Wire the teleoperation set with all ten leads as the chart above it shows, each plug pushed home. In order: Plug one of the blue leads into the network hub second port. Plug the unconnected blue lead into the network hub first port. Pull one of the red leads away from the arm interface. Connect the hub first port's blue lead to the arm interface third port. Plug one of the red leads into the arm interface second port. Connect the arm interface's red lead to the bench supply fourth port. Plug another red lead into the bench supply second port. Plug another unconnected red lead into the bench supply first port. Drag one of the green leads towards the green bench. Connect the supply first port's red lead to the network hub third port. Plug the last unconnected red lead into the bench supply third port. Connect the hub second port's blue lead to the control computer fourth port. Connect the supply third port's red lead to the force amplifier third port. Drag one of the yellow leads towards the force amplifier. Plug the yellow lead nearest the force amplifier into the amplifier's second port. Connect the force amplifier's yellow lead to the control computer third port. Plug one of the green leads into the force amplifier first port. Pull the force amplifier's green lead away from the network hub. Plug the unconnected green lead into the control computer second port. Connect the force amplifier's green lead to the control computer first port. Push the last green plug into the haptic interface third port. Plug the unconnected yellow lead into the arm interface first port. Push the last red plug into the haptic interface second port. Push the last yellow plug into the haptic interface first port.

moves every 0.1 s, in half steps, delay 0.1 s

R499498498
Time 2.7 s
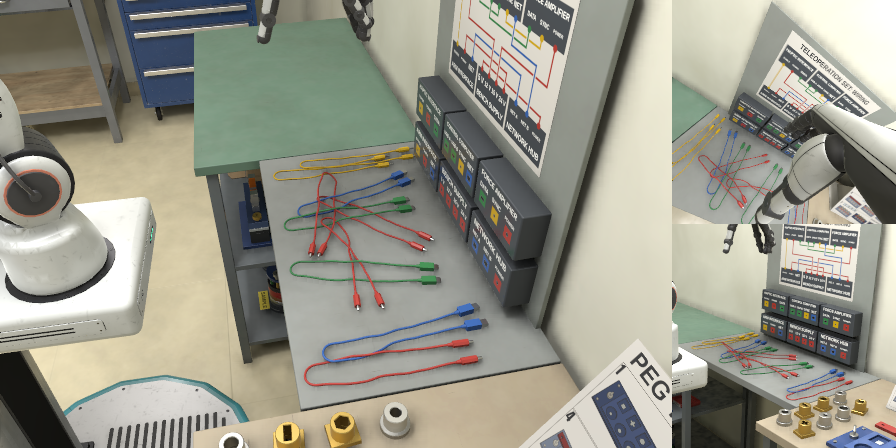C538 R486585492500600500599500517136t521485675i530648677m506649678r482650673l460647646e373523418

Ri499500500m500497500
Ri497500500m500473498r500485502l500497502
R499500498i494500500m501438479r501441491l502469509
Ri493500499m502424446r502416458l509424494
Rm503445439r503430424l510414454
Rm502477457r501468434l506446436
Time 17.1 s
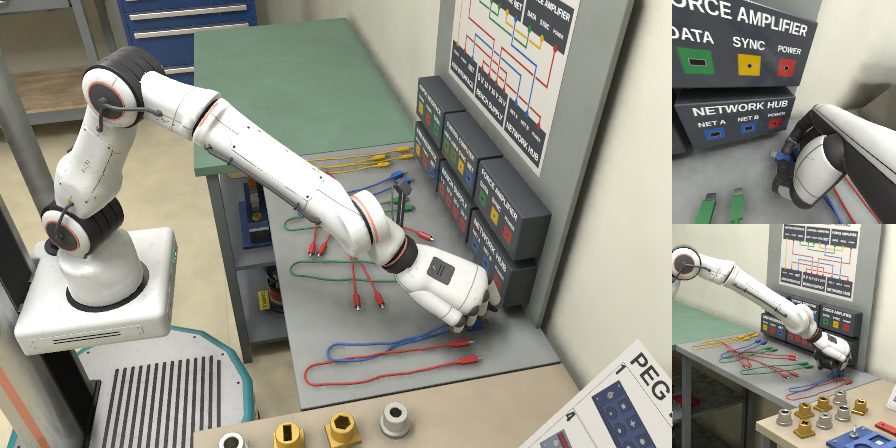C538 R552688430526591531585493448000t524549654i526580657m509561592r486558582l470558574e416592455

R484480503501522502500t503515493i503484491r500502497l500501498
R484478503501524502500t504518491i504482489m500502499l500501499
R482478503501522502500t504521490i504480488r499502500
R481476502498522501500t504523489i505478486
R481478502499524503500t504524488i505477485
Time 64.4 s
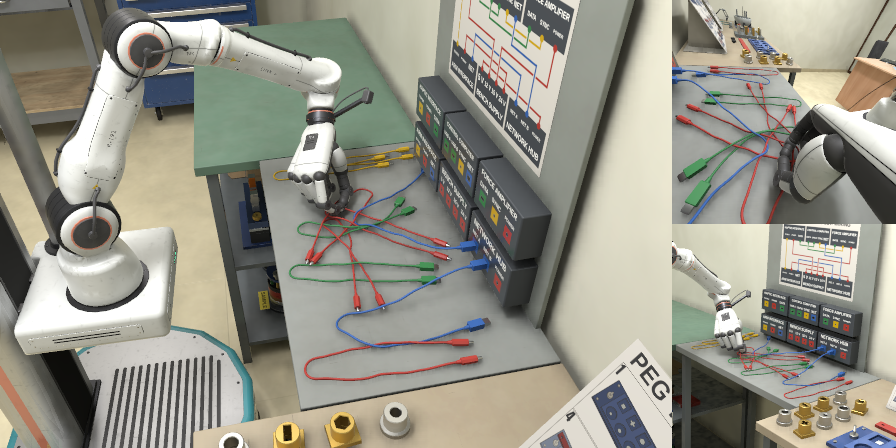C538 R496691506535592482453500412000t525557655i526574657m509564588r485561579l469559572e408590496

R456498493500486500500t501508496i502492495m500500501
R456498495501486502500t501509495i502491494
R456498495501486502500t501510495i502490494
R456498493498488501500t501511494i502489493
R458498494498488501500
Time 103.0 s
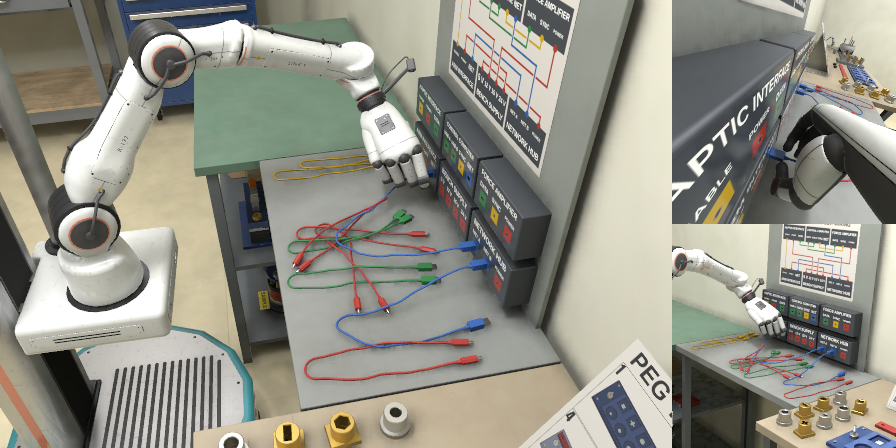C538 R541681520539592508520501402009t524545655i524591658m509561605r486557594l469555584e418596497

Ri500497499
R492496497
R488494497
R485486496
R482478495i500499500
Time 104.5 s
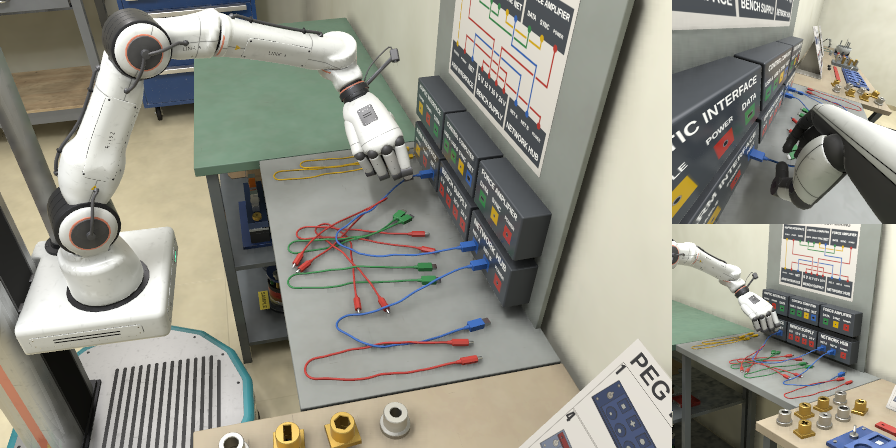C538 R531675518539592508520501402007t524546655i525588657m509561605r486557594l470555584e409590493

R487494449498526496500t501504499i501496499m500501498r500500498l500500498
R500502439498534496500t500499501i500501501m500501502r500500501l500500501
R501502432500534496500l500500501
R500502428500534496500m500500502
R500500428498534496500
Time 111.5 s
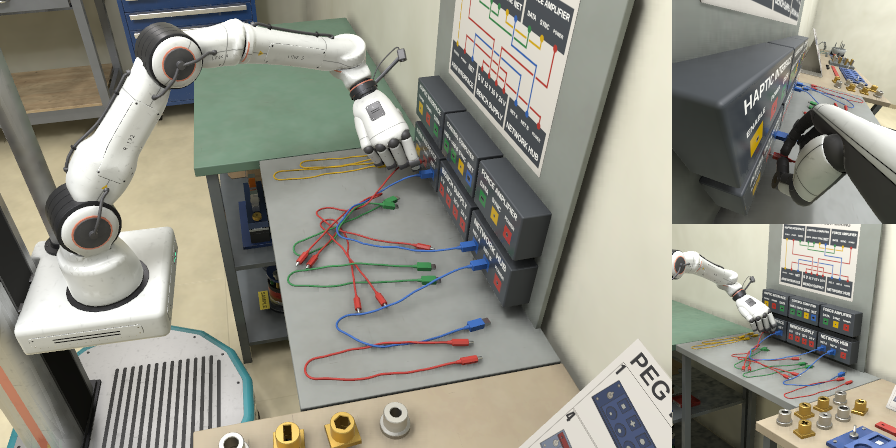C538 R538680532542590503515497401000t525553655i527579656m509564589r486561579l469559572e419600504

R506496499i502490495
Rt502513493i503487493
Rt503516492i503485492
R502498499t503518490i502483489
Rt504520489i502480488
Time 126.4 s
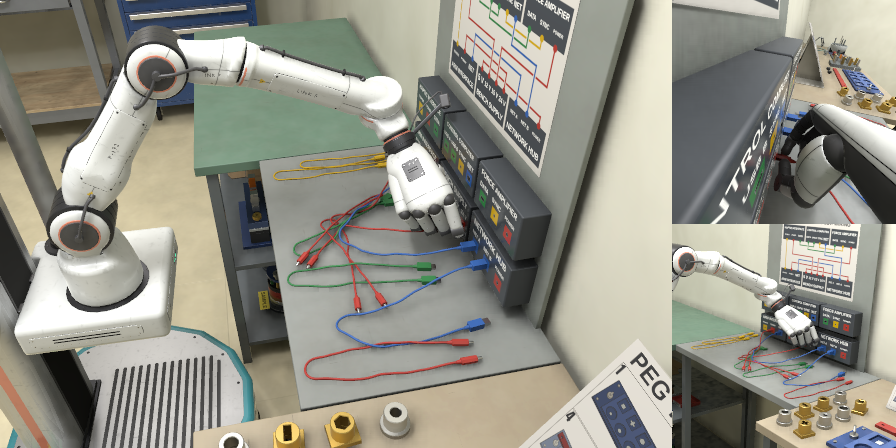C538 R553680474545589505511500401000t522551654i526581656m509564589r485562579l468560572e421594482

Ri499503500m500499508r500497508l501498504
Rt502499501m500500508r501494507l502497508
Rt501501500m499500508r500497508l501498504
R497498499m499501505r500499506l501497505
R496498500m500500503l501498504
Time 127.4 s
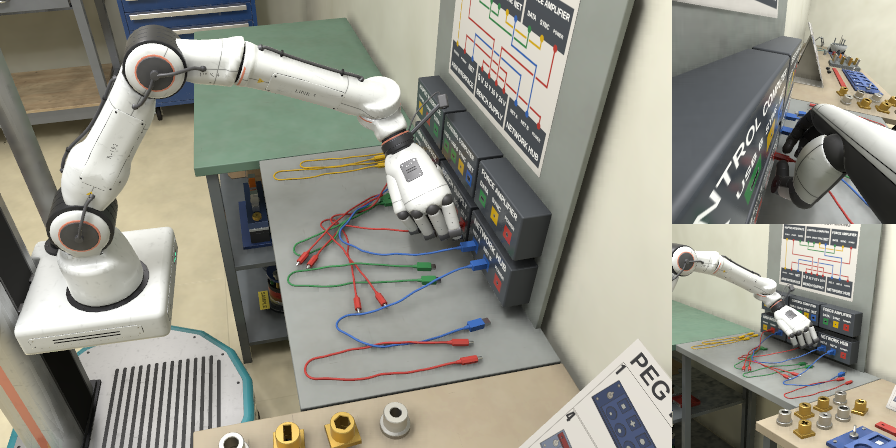C538 R552680474545589505511500401005t524548654i525586657m509563604r486557594l470555584e420593482

R466482493
R462480492
R462480492
R473486494
hold
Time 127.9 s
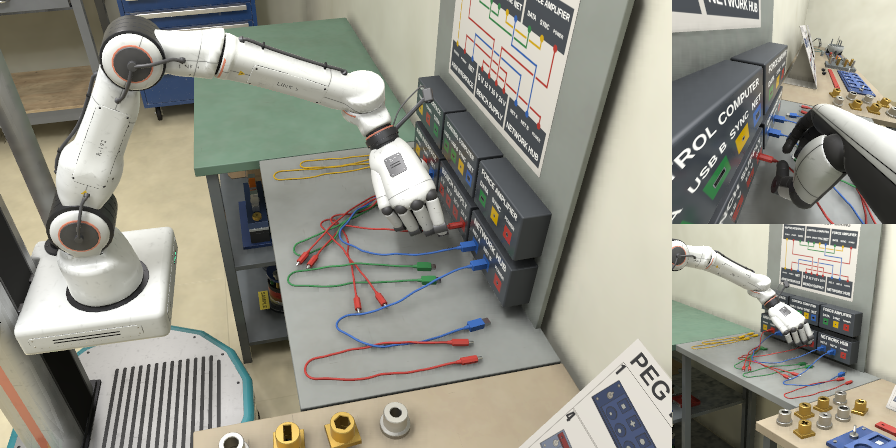C538 R544676473545589505511500401005t524548654i525586657m509562605r486557594l470556585e411588480

hold
hold
hold
R465486495500502500500
R435476491500504500500
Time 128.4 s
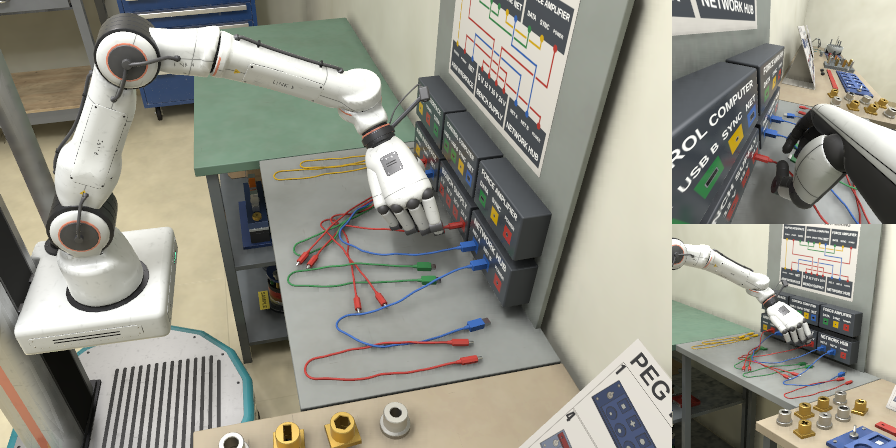C538 R543675472545589505511500401005t524548654i525586657m509562605r486557594l470556585e411588480

R443480494500516500500
R467494499501528502500
R473500503499534503500
R467500503499536503500
R464500502499536503500
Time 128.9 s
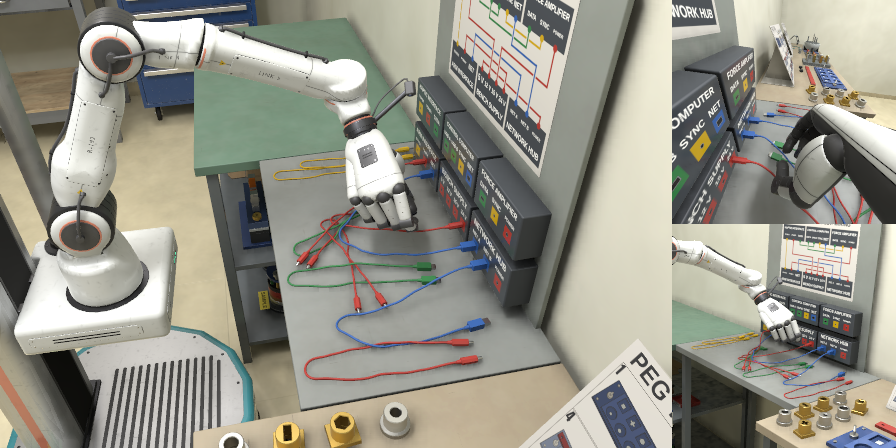C538 R531672471545589497493500400005t524548654i525586657m509562605r486557594l470556585e405585480

R464500502501534502500
R464500502501534502500
R463500501499536503500
R466500502499536503500
R466500502500536504500
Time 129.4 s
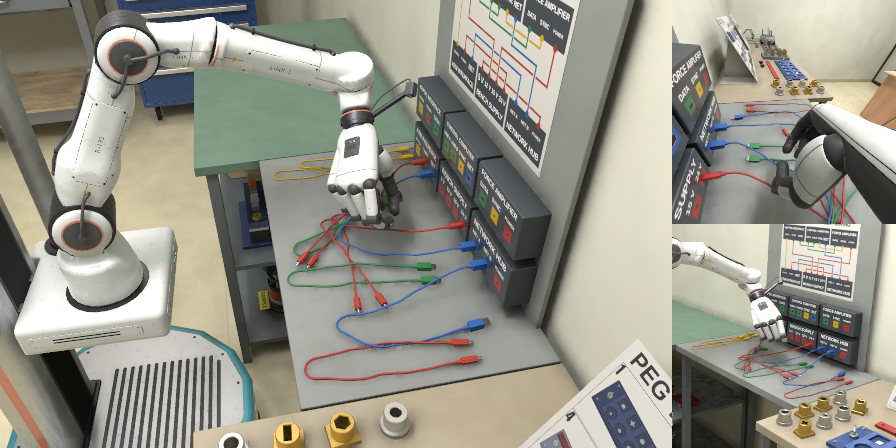C538 R520672471540590482460499408005t524548654i525586657m509562605r486557594l470556585e410588484

R463500501500534504500
R463502501501534502500
R463500501501536502500
R465500500501536502500
R465500500501536502500
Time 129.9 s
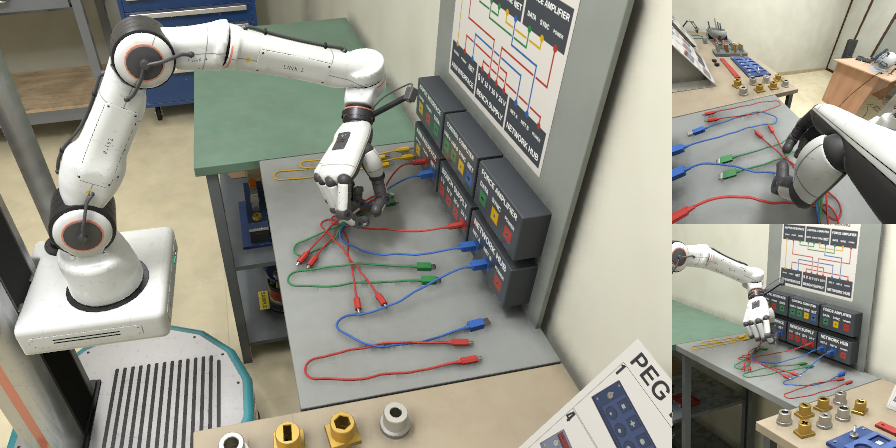C538 R510672471531591471433499426005t524548654i525586657m509562605r486557594l470556585e415591486

R463500501501536502500
R465502500501536502500
R465500500502536504500
R465500500502536504500
R465500500501534502500
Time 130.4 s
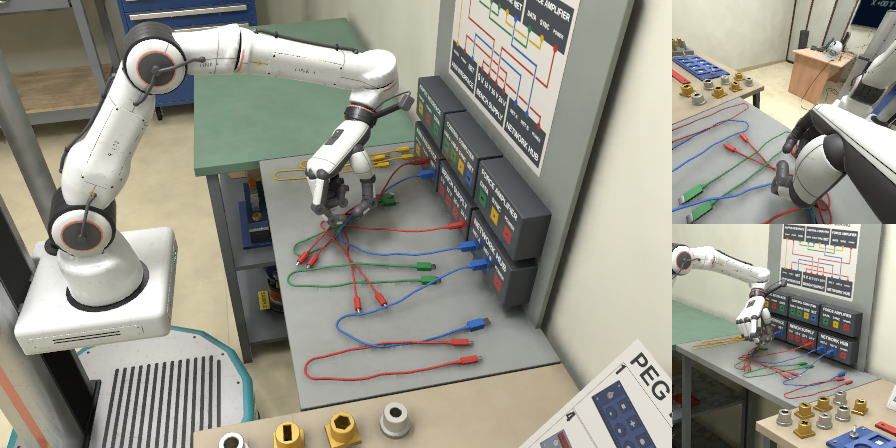C538 R500672471518591463412498452005t524548654i525586657m509562605r486557594l470556585e419593485

R465502500501534502500
R467502499501536502500
R473502498502536504500
R480504498502536504500
R484508498501538502500
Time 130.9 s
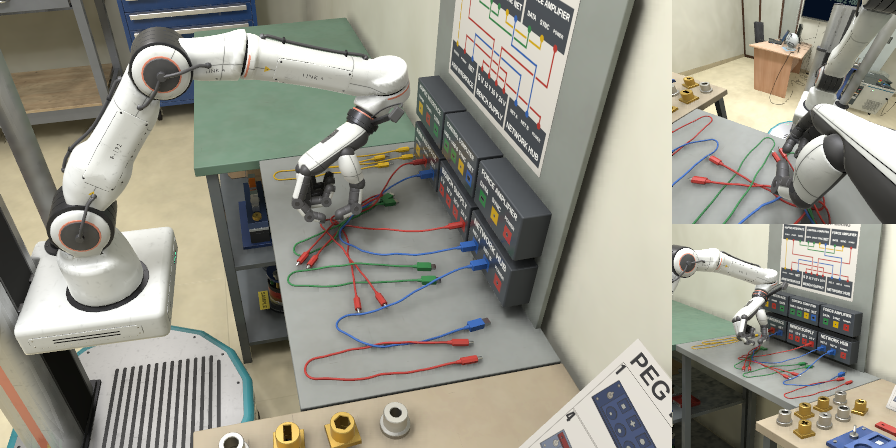C538 R491672471504592460401497483005t524548654i525586657m509562605r486557594l470556585e422595483

R486512497501536502500
R488518497503534501500
R493522499503534501500
R497522497503534501500
R499522498502534499500
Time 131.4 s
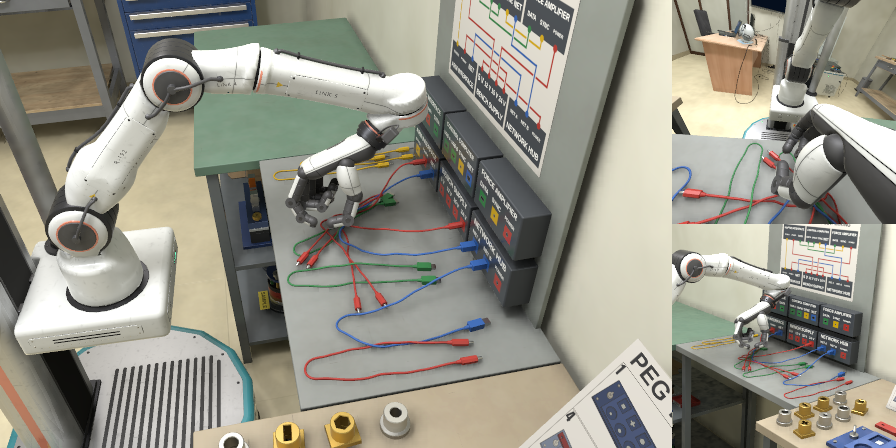C538 R487676471489592462402495518005t524548654i525586657m509562605r486557594l470556585e428599479

R501520497502534499500
R501516497502532499500
R499508498502518499500
R499502498502506499500
R498498501502500499500
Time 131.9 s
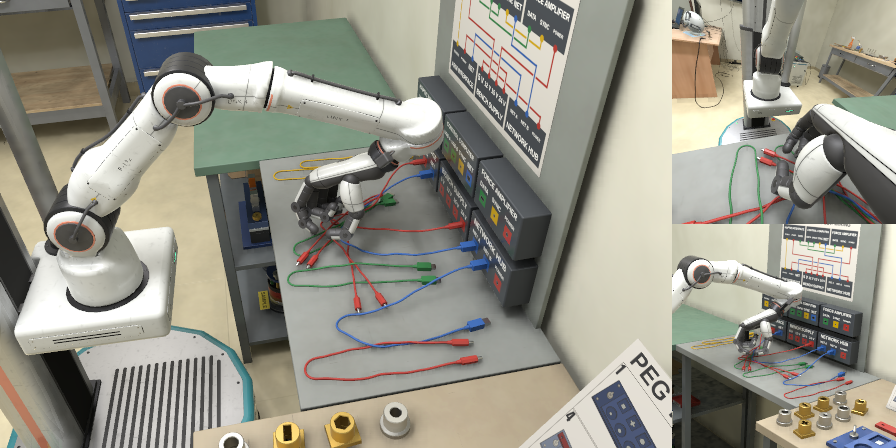C538 R487682471478592467411494545005t524548654i525586657m509562605r486557594l470556585e433603475

hold
hold
R489516474501498502500
R478532455502498506500
R482538464
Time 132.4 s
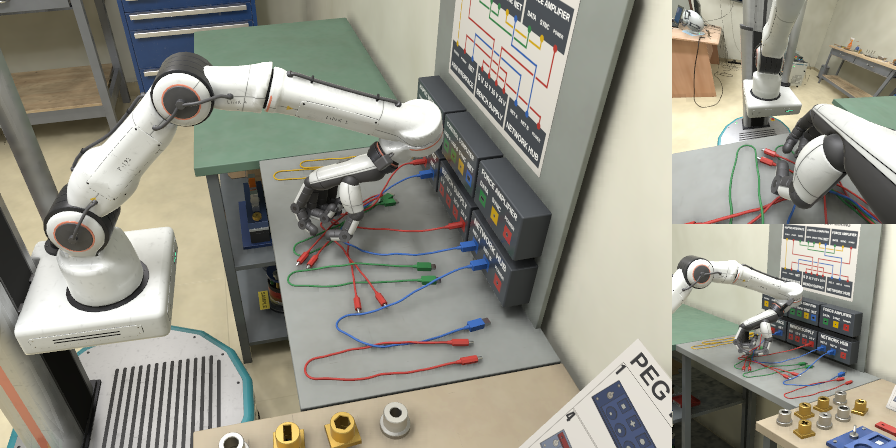C538 R486683470478592468411494544005t524548654i525586657m509562605r486557594l470556585e432602474

R493534483
R498526494
R497516499
R497506499
R499500498
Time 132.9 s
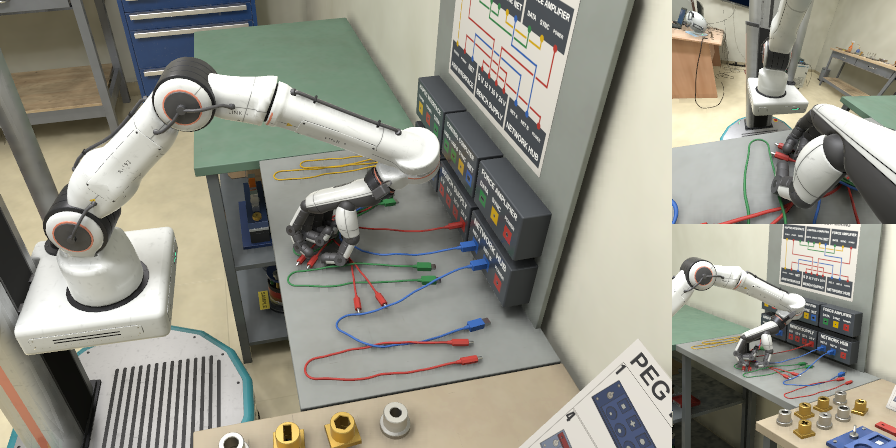C538 R484692465476592468411491544005t524548654i525586656m509562605r486557594l470556585e434604472

R507502495501498497500
R512504493
R516504491499500498500
R516506491498500496500
R516506491498500496500
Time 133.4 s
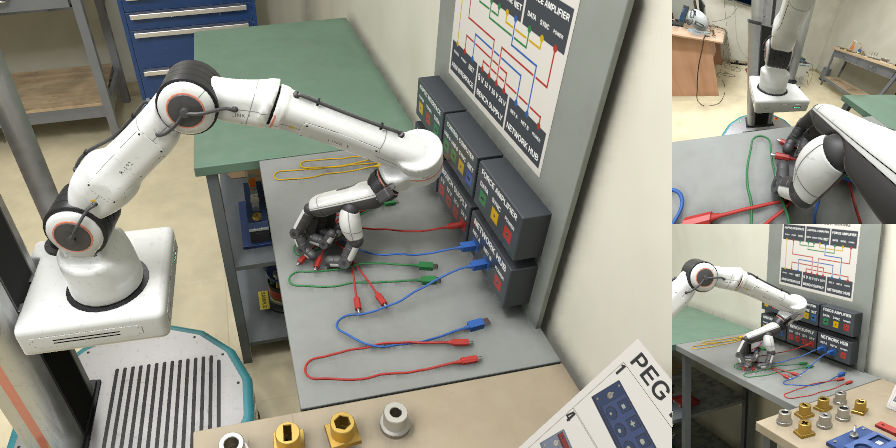C538 R486692463477592468410492543004t524548654i525586656m509562605r486557594l470556585e435605472

R514506492498500496500
R510508493
Rt500499501i500499501
R499508498
hold
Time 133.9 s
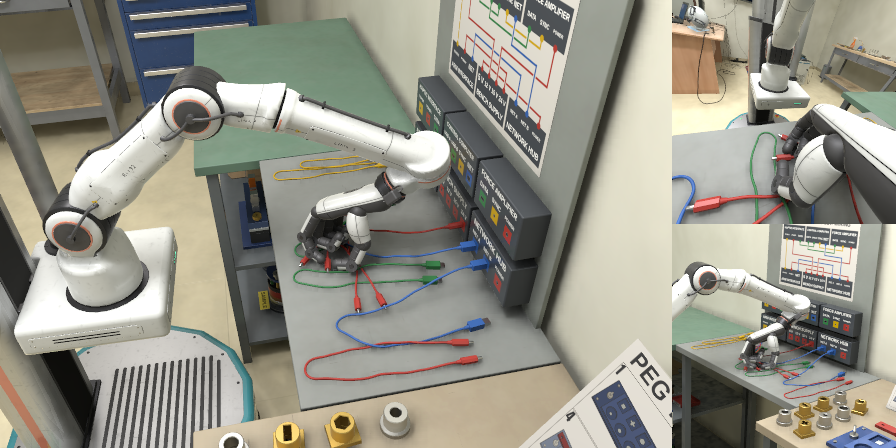C538 R490693462478592468410494544003t524549654i526585656m509562605r486557594l470556585e437607471

hold
Rt500498501i499502502
R497502499i499503502
R497496499
R496492502t500498500i499503501
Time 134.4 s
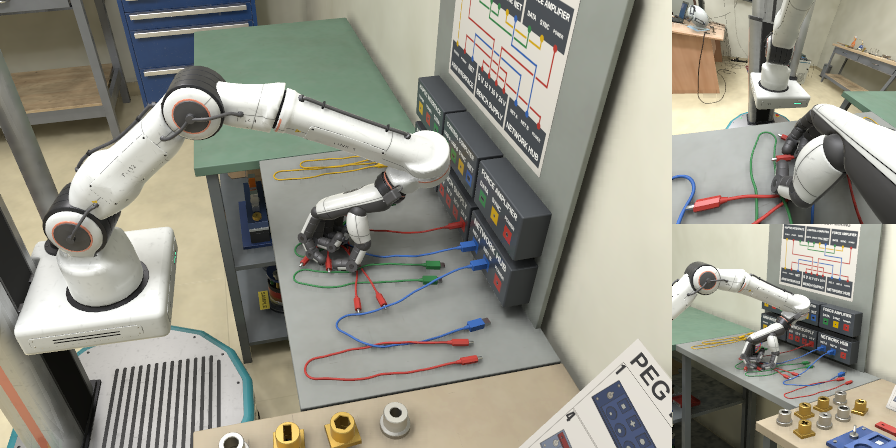C538 R490693462478592468410494544003t525548655i526584657m509562605r486557594l470556585e437607471

R495494509t500498500
R496498511i500500499
R496506506t500501500
R498510501
hold
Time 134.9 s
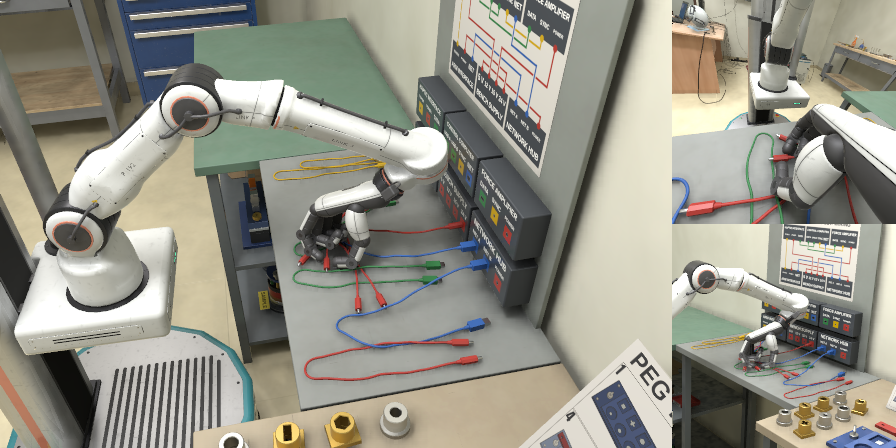C538 R489693463479592468410495543006t524546655i525585656m509562605r486557594l470556585e436606472

hold
R497506499
hold
Rt499502500i500498501
Rt499504500i500495500
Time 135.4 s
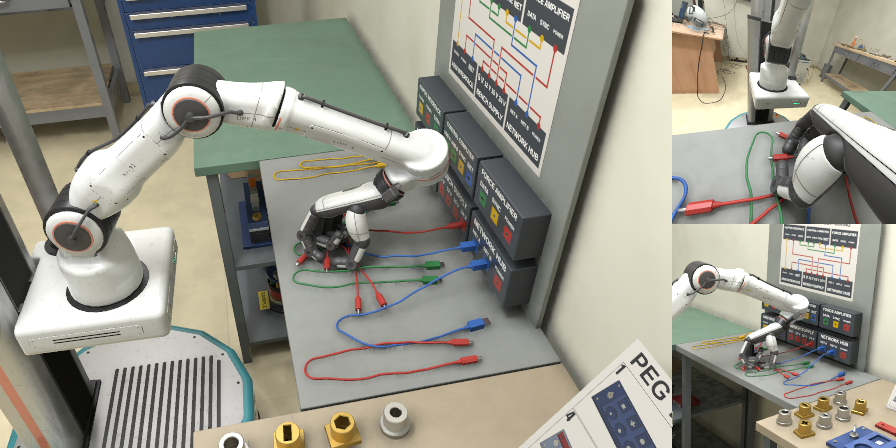C538 R489693464479592468410495544004t525548654i525586656m509562605r486557594l470556585e437607472

hold
Rt499503501i500494500
Rt499498500i500499499
Rt500504498i501494497m500500498r500500498l501500498
Rt500509496i502490494m500499495r500500496l501501496
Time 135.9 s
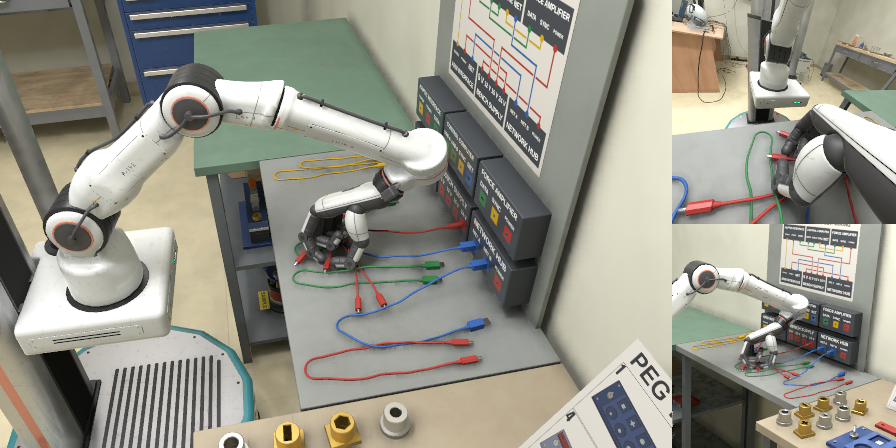C538 R489693464479592467410495543000t525551654i526581657m509562605r486557594l470556585e436606472

Rt501513495i503487494r500500496
Rm500500495r500500496l501501496
Rm500500495r500500496l501501497
Rt500512494i501489494r500500496l501501497
Ri501488494m500500496r500501496l500501497
